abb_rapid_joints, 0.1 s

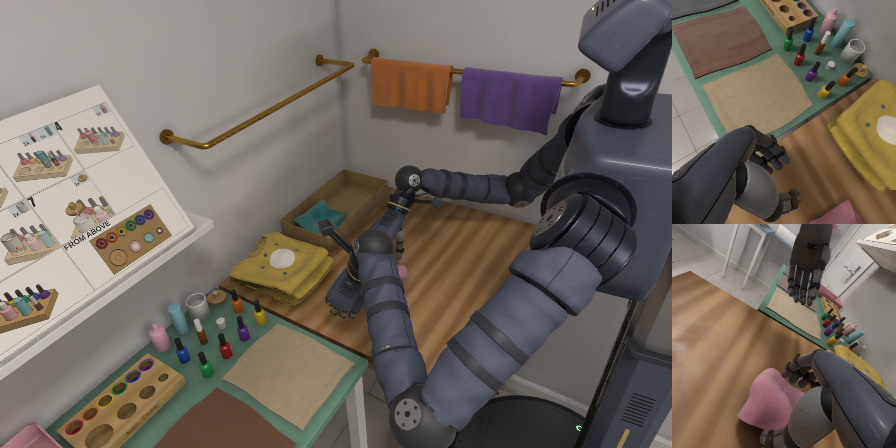R joints 26 22 -35 99 60 -75 -35, 476 -46 58, -3 8 -100, 27 96 7, 71, tips 15 4 124, 21 90 125, 4 89 125, -13 90 122, -27 92 108. L joints 32 46 -44 122 40 -88 141, 495 157 132, 29 -67 -68, -31 -74 60, 32, tips 15 -23 124, 21 -70 125, 4 -70 125, -13 -70 122, -28 -73 109. Torso joints 740. Base. Camera 95 819 858, 43 -70 -58, -88 -47 -8
T_ROB_R: MoveAbsJ [26.0,22.1,-34.5,98.9,59.6,-75.3,-35.4], vmax, fine, tool0;
T_ROB_R: g_MoveTo 70.7;
T_ROB_R: Set_thumb [14.9,3.8,124.5];
T_ROB_R: Set_index [20.5,89.7,125.1];
T_ROB_R: Set_middle [3.9,89.5,125.0];
T_ROB_R: Set_ring [-12.6,89.8,121.9];
T_ROB_R: Set_little [-27.4,91.6,108.2];
T_ROB_L: MoveAbsJ [32.3,45.5,-44.4,122.3,39.7,-87.7,140.6], vmax, fine, tool0;
T_ROB_L: g_MoveTo 32.3;
T_ROB_L: Set_thumb [15.2,-23.0,124.3];
T_ROB_L: Set_index [20.6,-70.4,125.1];
T_ROB_L: Set_middle [4.2,-70.2,125.2];
T_ROB_L: Set_ring [-12.7,-70.4,122.0];
T_ROB_L: Set_little [-27.6,-73.1,109.0];
Set_torso [740.0];
Set_base [0.0,0.0,0.0];

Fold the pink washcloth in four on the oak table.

T_ROB_R: MoveAbsJ [26.7,22.4,-34.1,100.4,59.8,-76.6,-33.6], vmax, fine, tool0;
T_ROB_R: g_MoveTo 70.6;
T_ROB_R: Set_thumb [15.0,4.1,124.5];
T_ROB_R: Set_index [20.8,90.2,125.7];
T_ROB_R: Set_middle [4.0,89.3,125.0];
T_ROB_R: Set_ring [-12.6,90.0,121.9];
T_ROB_R: Set_little [-27.4,91.3,108.9];
T_ROB_L: Set_thumb [15.1,-22.6,124.3];
T_ROB_L: Set_index [20.7,-70.5,124.8];
T_ROB_L: Set_middle [4.2,-70.1,125.2];
T_ROB_L: Set_little [-27.5,-73.1,109.0];
